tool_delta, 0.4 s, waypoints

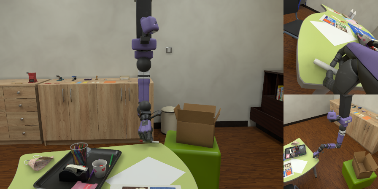R 48 516 1134, 20 96 -19, -22 -14 -97, 0, tips 18 36 104, 19 58 104, 7 32 74, -8 28 67, -17 31 59. Base. Camera 1187, 0 20 98, 100 1 0

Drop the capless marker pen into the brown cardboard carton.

R559488484485497477501t500501499i501496498m500501501r500501499l500500502 B500500500
